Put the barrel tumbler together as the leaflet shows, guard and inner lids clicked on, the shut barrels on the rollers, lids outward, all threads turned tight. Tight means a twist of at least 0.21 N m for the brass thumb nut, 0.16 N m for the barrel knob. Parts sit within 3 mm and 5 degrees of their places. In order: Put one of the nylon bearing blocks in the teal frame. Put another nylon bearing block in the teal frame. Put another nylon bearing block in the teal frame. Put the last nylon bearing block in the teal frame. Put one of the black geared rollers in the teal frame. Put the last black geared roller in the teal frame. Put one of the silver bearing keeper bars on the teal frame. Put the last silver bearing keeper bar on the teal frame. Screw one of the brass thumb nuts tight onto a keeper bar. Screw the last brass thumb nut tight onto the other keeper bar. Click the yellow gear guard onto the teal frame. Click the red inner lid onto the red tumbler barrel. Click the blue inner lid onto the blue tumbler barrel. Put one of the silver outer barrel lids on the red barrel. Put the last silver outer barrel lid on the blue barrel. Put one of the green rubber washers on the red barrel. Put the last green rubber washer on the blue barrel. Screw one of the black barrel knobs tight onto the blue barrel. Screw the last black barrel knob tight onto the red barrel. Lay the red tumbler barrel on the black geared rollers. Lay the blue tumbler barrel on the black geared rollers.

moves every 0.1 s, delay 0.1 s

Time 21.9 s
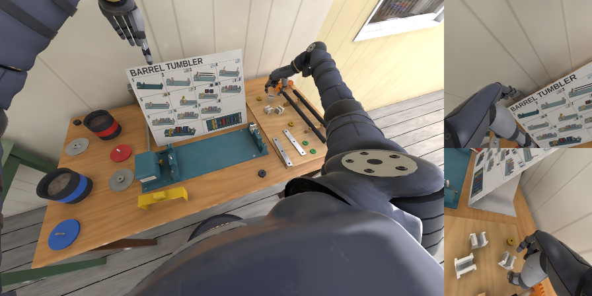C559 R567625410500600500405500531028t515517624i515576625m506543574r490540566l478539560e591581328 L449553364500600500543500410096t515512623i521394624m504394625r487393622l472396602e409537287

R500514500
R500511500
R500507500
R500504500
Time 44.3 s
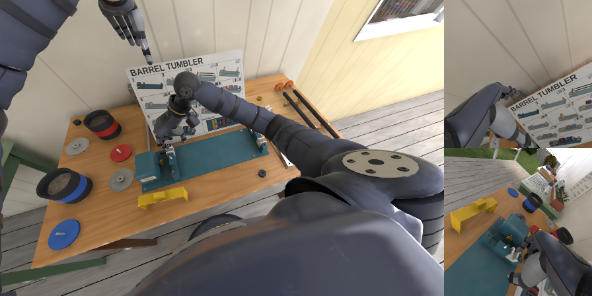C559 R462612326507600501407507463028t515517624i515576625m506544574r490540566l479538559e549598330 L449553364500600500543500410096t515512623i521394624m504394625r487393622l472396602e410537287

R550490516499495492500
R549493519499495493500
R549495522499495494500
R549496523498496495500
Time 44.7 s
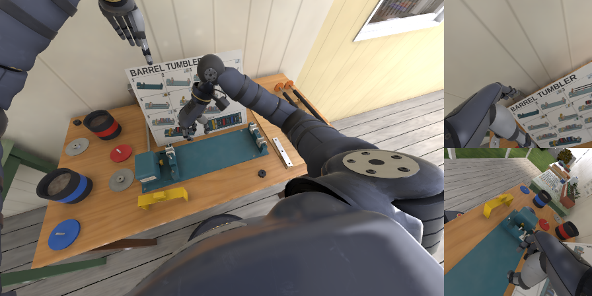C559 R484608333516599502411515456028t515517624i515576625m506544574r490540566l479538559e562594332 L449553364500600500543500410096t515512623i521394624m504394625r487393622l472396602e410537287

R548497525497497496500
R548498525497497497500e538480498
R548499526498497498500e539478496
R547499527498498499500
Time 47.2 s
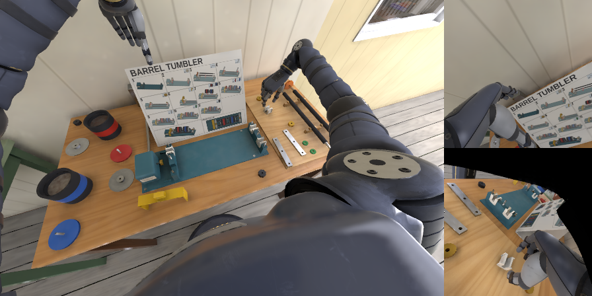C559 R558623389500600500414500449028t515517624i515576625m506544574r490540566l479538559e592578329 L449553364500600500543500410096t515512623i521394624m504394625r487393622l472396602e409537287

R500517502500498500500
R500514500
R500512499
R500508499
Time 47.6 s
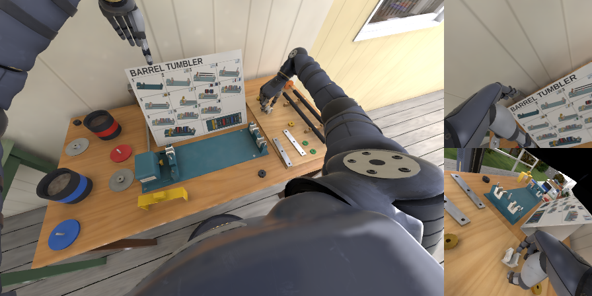C559 R558630390500600500415500447028t515517624i515576625m506544574r490540566l479538559e589580330 L449553364500600500543500410096t515512623i521394624m504394625r487393622l472396602e409537287

R500503500
hold
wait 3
R500500500t500504500i500496500
Rt500505500i500495500
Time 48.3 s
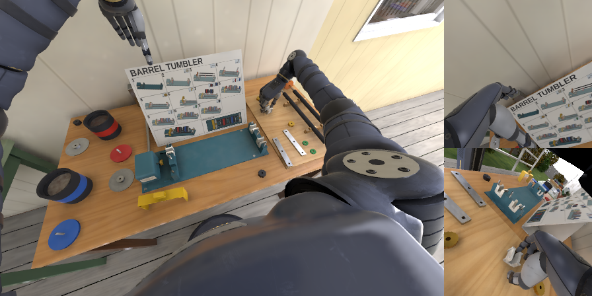C559 R558631390500600500415500447028t515517624i515576625m506544574r490540566l479538559e589581330 L449553364500600500543500410096t515512623i521394624m504394625r487393622l472396602e409537287

Rt500505500i500495500
Rt500504500i500495500
Rt500504500i500495500
Rt500504500i500495500
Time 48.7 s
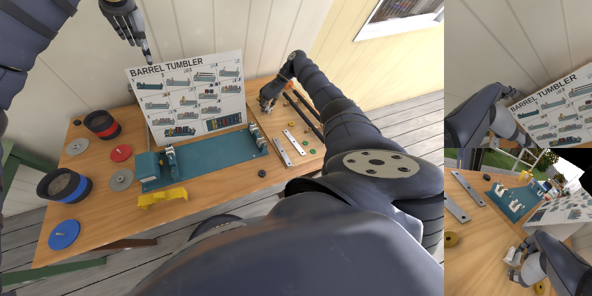C559 R558631390500600500415500447020t515522624i515570625m506544574r490540566l479538559e588581330 L449553364500600500543500410096t515512623i521394624m504394625r487393622l472396602e409537287

Rt500504500i500495500
Rt500504500i500495500
Rt499500500i500498500
Rt500506499i501493498m500500499r500500499l500501500
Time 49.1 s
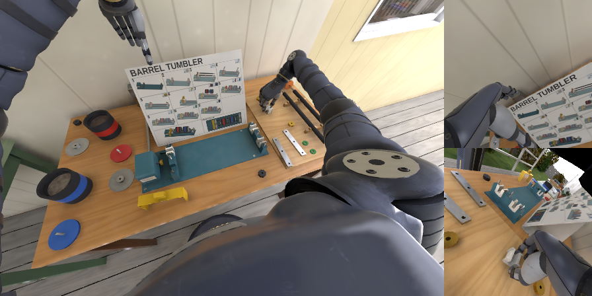C559 R558631390500600500415500447014t515526625i515566626m506544574r490540566l479538559e588581330 L449553364500600500543500410096t515512623i521394624m504394625r487393622l472396602e409537287

Rt501513497i502487496m500500497r500500497l500501498
Rt502518495i503484495l501500497
Ri502485495m500500497r500500497l501500497
Rt501518495i502483495m500500497r500500497l501501498
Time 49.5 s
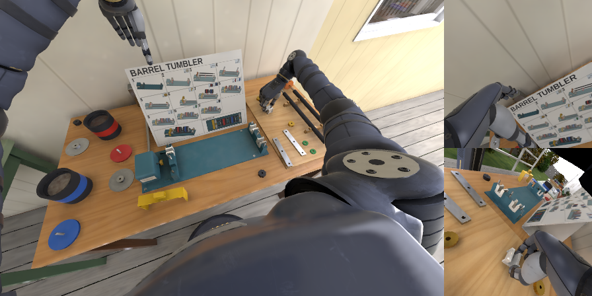C559 R558631390500600500415500447012t515527624i516564625m507544572r490540563l479539557e588581330 L449553364500600500543500410096t515512623i521394624m504394625r487393622l472396602e409537287

Rm500500497r500500497l500500498
Rt502518495m500500497r500500497l500500498
hold
R500498500i503483494m500500497r500501497l500501498
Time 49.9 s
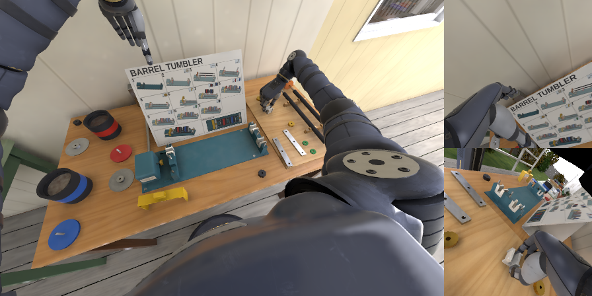C559 R558631390500600500415500447012t515527624i515564626m507544568r491540560l479539555e588581330 L449553364500600500543500410096t515512623i521394624m504394625r487393622l472396602e409537287

R500488500
R499476499m500500497l500501498
R492465493m500500497r499501499e511490498
R484459487499501501500e513491496
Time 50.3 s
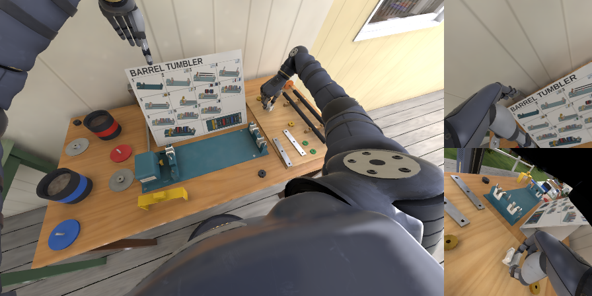C559 R558626390500600500415500447012t515527624i516564625m507544565r491541557l479540552e590580329 L449553364500600500543500410096t515512623i521394624m504394625r487393622l472396602e409537287

R476461480498502501500e512495495
R469468475497502501500m500501499r500501499l500501499
R464475472497503501500
R461480470497503502500
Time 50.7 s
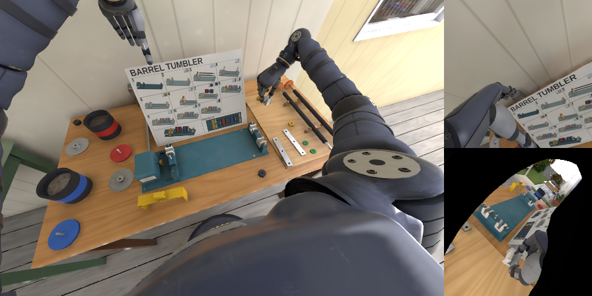C559 R548610382499600499414499449012t515527624i516564625m507544563r490542557l478541551e595577328 L449553364500600500543500410096t515512623i521394624m504394625r487393622l472396602e409537287

R460484469497503502500
R460487469497503502500
R459490468497503502500
R458492468497503502500
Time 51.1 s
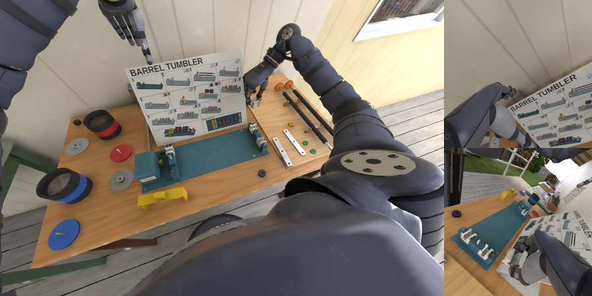C559 R531602368497600495412495453012t515527624i516564625m507545562r490542556l478542551e595580326 L449553364500600500543500410096t515512623i521394624m504394625r487393622l472396602e410537287

R458494468498503502500
R459496468498503502500e490507503
R458497467497503502500e487508504
R458498468497503502500e484510504
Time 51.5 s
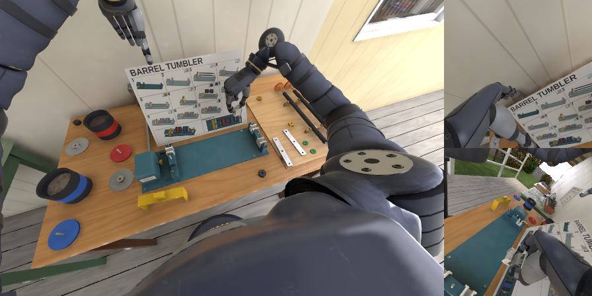C559 R512599354495600492410492457012t515527624i516564625m507545562r490542556l478542551e592583327 L449553364500600500543500410096t515512623i521394624m504394625r487393622l472396602e410537287

R459501468498503502500
R459502467498503502500
R459503467497502502500
R459504468497502503500
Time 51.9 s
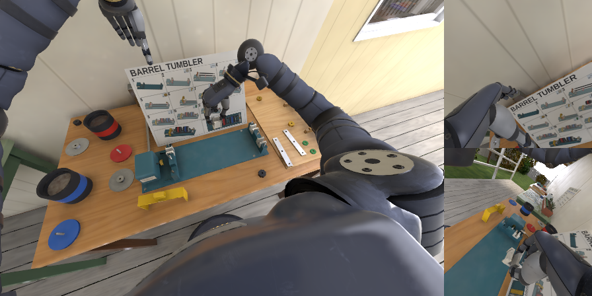C559 R494600339493599489408489462012t515527624i516564625m507545562r490542556l478542551e583588329 L449553364500600500543500410096t515512623i521394624m504394625r487393622l472396602e410537287

R459507468498503503500
R459510468498503502500
R460513468498503502500
R461516470498503502500
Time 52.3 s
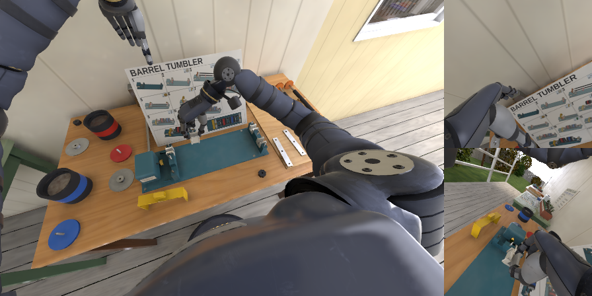C559 R475603325489598485407485466012t515527624i516564625m507545562r490542556l478542551e571594330 L449553364500600500543500410096t515512623i521394624m504394625r487393622l472396602e409537287

R465523472498503502500
R470529476
R481526485500502501500
R491519493500501501500t503518495r500501500
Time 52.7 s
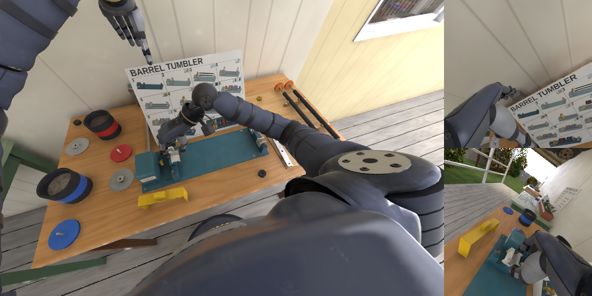C559 R460613313487598483407482469012t515527624i516564625m507545562r490542556l478542551e560602327 L449553364500600500543500410096t515512623i521394624m504394625r487393622l472396602e410537287

R497510498
R500504499
hold
hold
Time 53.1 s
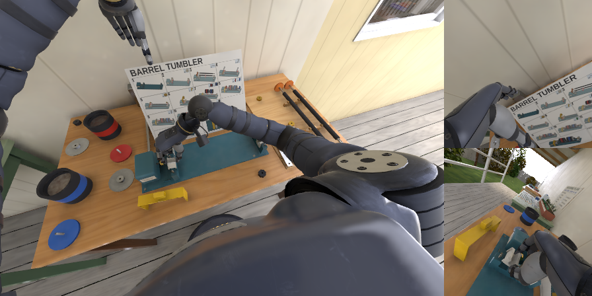C559 R457618311486597483406481470012t516527624i516564625m507545562r490543556l478542551e559605324 L449553364500600500543500410096t515512623i521394624m504394625r487393622l472396602e409537287

hold
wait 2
R499500500500498501500
R498500500500496501500
R499503500
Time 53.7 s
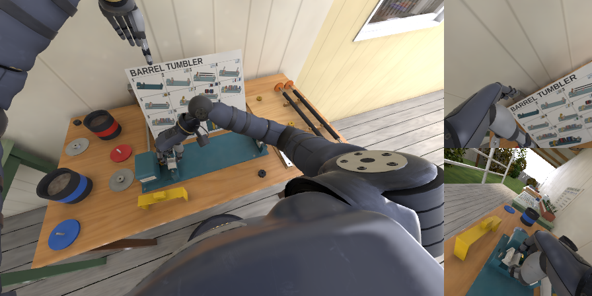C559 R457618311485597483407480468012t516527624i516564625m507545562r490543556l478542551e559605324 L449553364500600500543500410096t515512623i521394624m504394625r487393622l472396602e409537287

R500507500500498500500
R500508500
R500505500500500500500
R500503501
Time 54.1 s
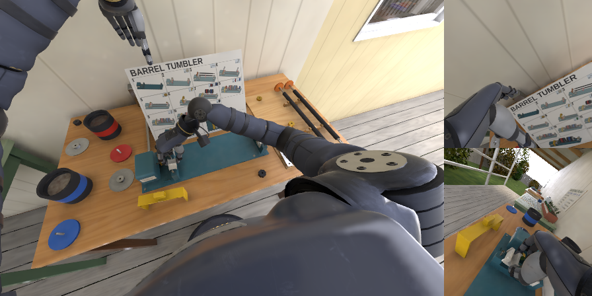C559 R457620311486597482408480466012t516527624i516564625m507545562r490543556l478542551e559605324 L449553364500600500543500410096t515512623i521394624m504394625r487393622l472396602e409537287

R500501501501500500500
R500501499506501502500
R501500497511502504500
R501500497509501503500
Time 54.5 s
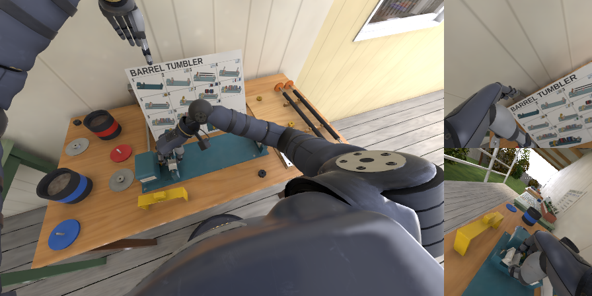C559 R457621311484598488408481466012t517527624i516563625m507545562r490543556l478542551e559606323 L449553364500600500543500410096t515512623i521394624m504394625r487393622l472396602e410537287

hold
R498501499
R496501498500500499500
R496500498501500495500
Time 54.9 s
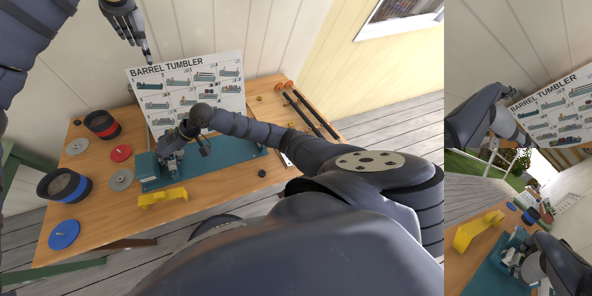C559 R456622311482598494408481465012t517527624i516563625m507545562r490543556l478542551e560606323 L449553364500600500543500410096t515512623i521394624m504394625r487393622l472396602e409537287

R496500498503500491500i502485495
R495502498504500488500
R495503498504500488500
R497503499
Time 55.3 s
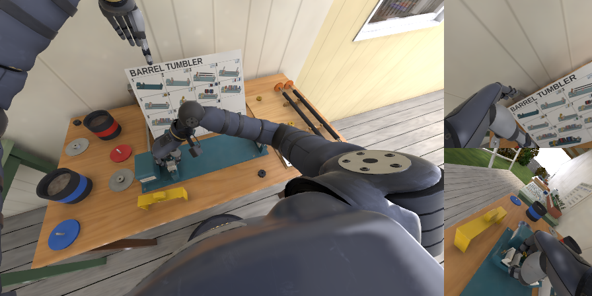C559 R455622311496600498407496465012t516526625i516563625m507545562r490543556l478542551e554604326 L449553364500600500543500410096t515512623i521394624m504394625r487393622l472396602e409537287

R499504499501500498500
R500506499
R500507499
R500508500
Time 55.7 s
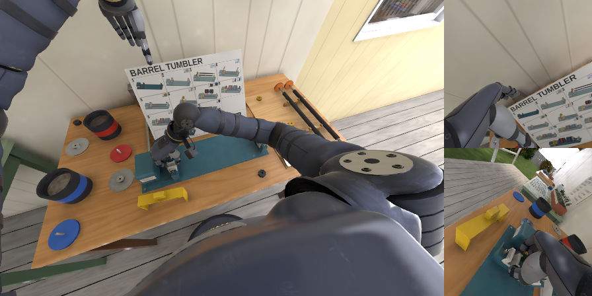C559 R455624310500600500406500465013t516526625i516563625m507545562r490543556l478542551e551603327 L449553364500600500543500410096t515512623i521394624m504394625r487393622l472396602e409537287

R500507500
R500504499
hold
hold
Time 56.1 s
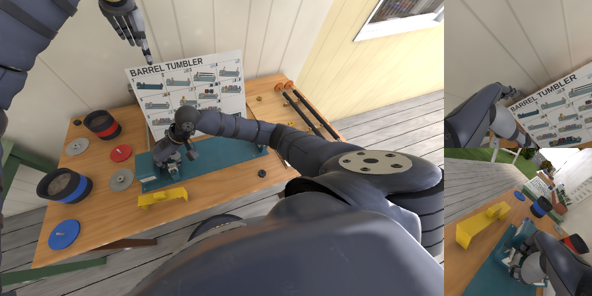C559 R455626310500600500406500465013t516526625i516563625m507545562r490543556l478542551e552604326 L449553364500600500543500410096t515512623i521394624m504394625r487393622l472396602e409537287

hold
R500501500t501510498i501492498
Rt500501500i500500501
Rt500498500i500501500
Rt500497500i500502500
Rt500496500i500503499
Rt500493500i500509500m500499503r500499502l500499501
R500499500i500510500m500499506r500500504l501497503
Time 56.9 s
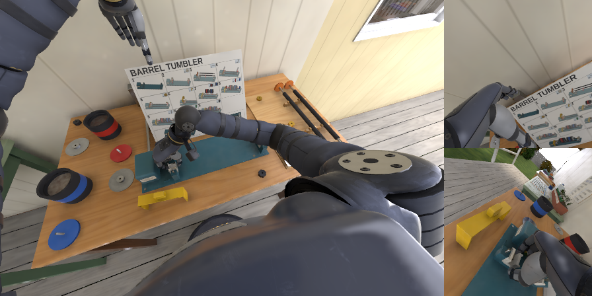C559 R456627310500600500406500465017t516523625i515566625m507545562r490543556l478542551e552604326 L449553364500600500543500410096t515512623i521394624m504394625r487393622l472396602e410537287

Rm499500507r500499504l501498505
Rt499499500m499500506r500497504
Rm500500506r500498504l500500502
Rr500498504l500500502
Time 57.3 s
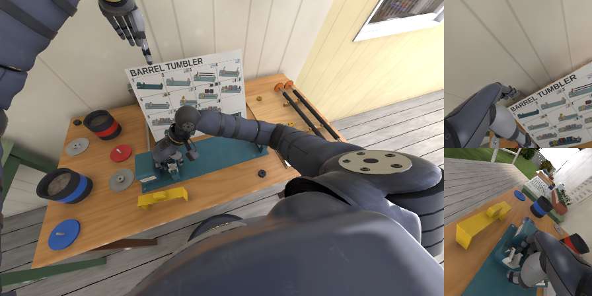C559 R455627310500600500406500465028t516517625i515576625m506544569r490541561l479539555e552604326 L449553364500600500543500410096t515512623i521394624m504394625r487393622l472396602e409537287

Rr500500502
Rm500500501r500500502l500500502
Rr500500502l500500502
Rr500500503
R500499500r499501503l501500502
R500496500
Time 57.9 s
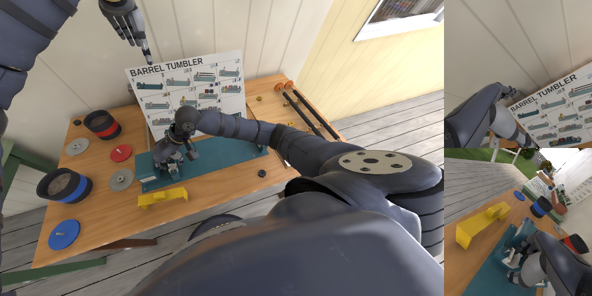C559 R455626310500600500406500465027t515517625i515576625m506544574r490540565l478539559e552604326 L449553364500600500543500410096t515512623i521394624m504394625r487393622l472396602e409537287

R500489500
R500479500r500500499
R500469499
R500461500
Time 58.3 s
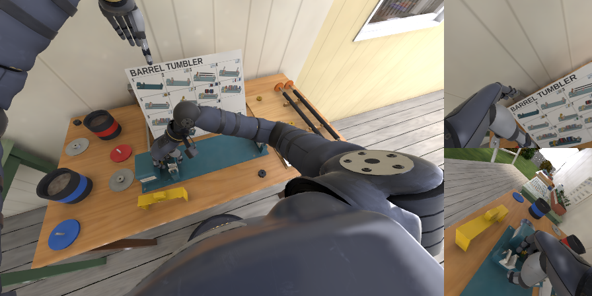C559 R456621310500600500406500465027t515517625i515576625m506544574r490540567l479539560e551602327 L449553364500600500543500410096t515512623i521394624m504394625r487393622l472396602e410537287

R500456500
R500465500
R500483499
hold
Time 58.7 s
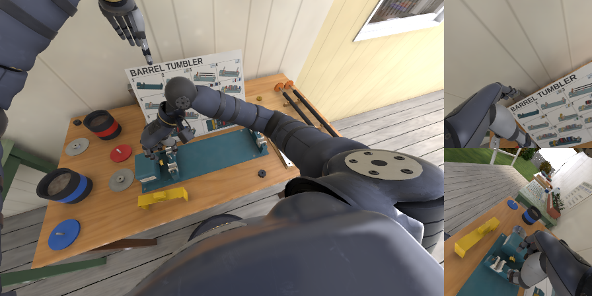C559 R456605310500600500406500465027t515517625i515576625m506544574r490540566l479539560e546595332 L449553364500600500543500410096t515512623i521394624m504394625r487393622l472396602e410537287

R500500500
hold
B500500496
B500500484
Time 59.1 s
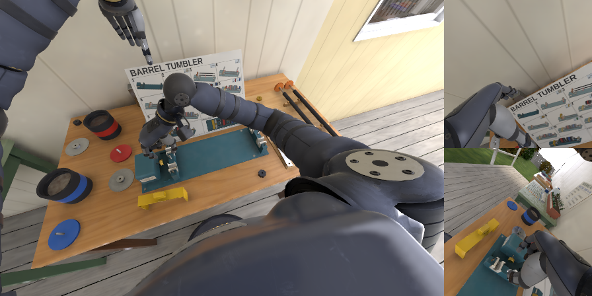C559 R456604310500600500406500465027t515517625i515576625m506544574r490540566l479539560e545594333 L449553364500600500543500410096t515512623i521394624m504394625r487393622l472396602e409537287

B500500467
R502500501 L503500501 B500500452
B500500441
L503500501 B500500434
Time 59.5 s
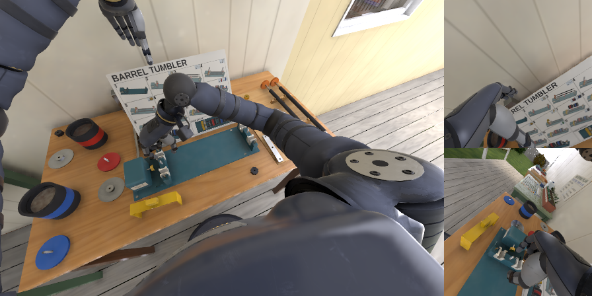C559 R456604310500600500406500465027t515517625i515576625m506544574r490540566l479539560e543594334 L449553364500600500543500409096t515512623i521394624m504394625r487393622l472396602e408537285

R501500500 B500500432
B500500436
B500500444
B500500457
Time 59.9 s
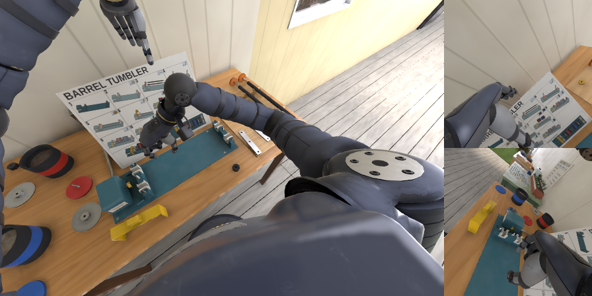C559 R456604310500600500406500465027t515517625i515576625m506544574r490540566l479539560e543594333 L449553365500600500543500409096t515512623i521394624m504394625r487393622l472396602e408537285

R499500499 B500500472
B500500488
R498500498 L496499498
hold
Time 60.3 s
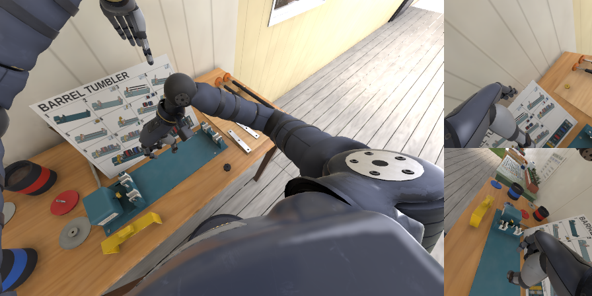C559 R456604310500600500406500465027t515517625i515576625m506544574r490540566l479539560e545594332 L449553364500600500543500410096t515512623i521394624m504394625r487393622l472396602e410537287

L499500499
hold
hold
hold
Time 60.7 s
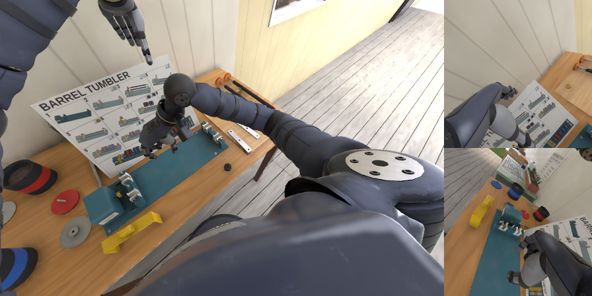C559 R456604310500600500406500465027t515517625i515576625m506544574r490540566l479539560e545594333 L449553364500600500543500410096t515512623i521394624m504394625r487393622l472396602e409537287

hold
Ri500501500
Rt500497500i500505501m500500504
Rt500488501i502515502m499502521
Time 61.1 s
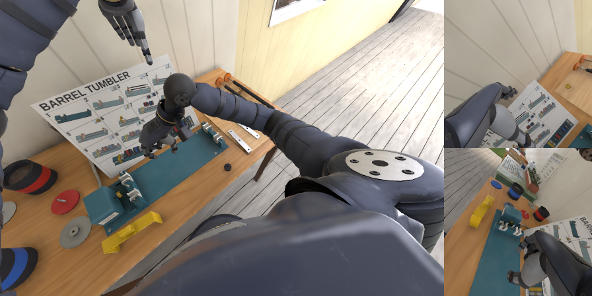C559 R456604310500600500406500465028t515517625i515576625m506544574r490540566l479539560e545594333 L449553364500600500543500410096t515512623i521394624m504394625r487393622l472396602e410537287

Rt500478500i505520500m498522542
Rt500477499i508523498m499555545
Rt500482497m501553528
Rm502535508
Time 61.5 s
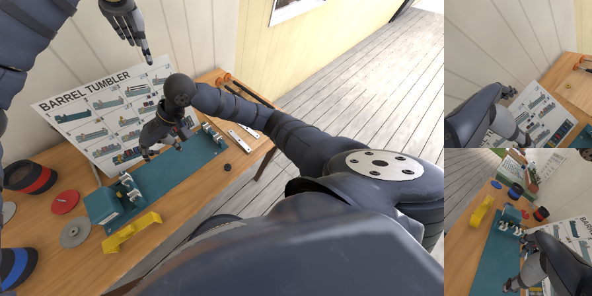C559 R456604310500600500406500465082t515494625i522601625m504579624r490540566l479539560e545594333 L449553364500600500543500410096t515512623i521394624m504394625r487393622l472396602e409537287

Rm501517499
hold
hold
hold
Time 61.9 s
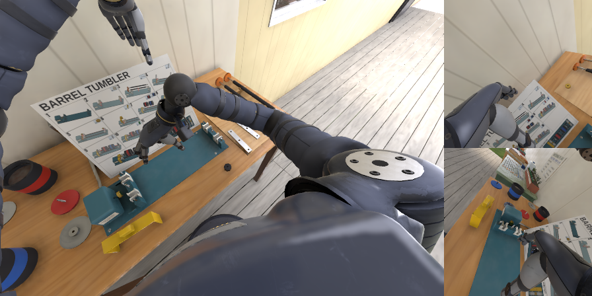C559 R456604310500600500406500465096t515488623i524605624m506606625r490540566l479539560e545594333 L449553364500600500543500410096t515512623i521394624m504394625r487393622l472396602e409537287

R513501516500514500500t500511502i500491501m500493500
R525502532500528500500t500517501i500485501m500487500
R531503538500533500500t500516501i500486500m500487500
R531503538500533500500t500511500i500489500m500488500
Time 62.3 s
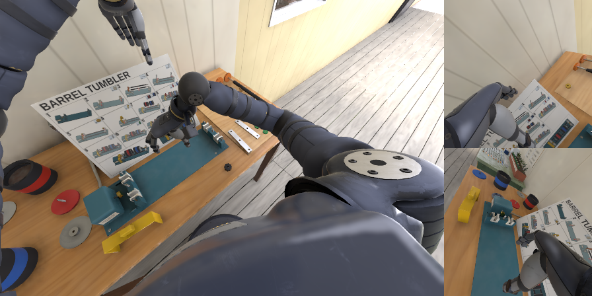C559 R463604319500600500400500491079t515501624i524593626m506597625r490540566l479539560e553595332 L449553364500600500543500410096t515512623i521394624m504394625r487393622l472396602e410537287

R530503538500533500500t500513500i500488500m500488500
R528503537500532500500t500514500i500487500m500488500
R529503537501532499500t500511500i500489500m500488500
R530503538501533499500t500503500i500495500m500490500
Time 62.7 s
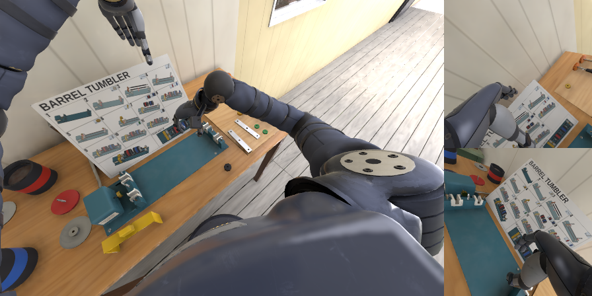C559 R476606336499600499408500540048t515516624i524578625m506582625r490540566l479539560e568595330 L449553364500600500543500410096t515512623i521394624m504394625r487393622l472396602e410537287

R530503538500533500500t500502500i500497500m500495500
R529503537500533500500t500500499m501500500
R529504538500533499500t501507499i500495499m500498499r500500498l500500498
R529504538500532499500t500501500i500499500m500499500r500500499l500500499
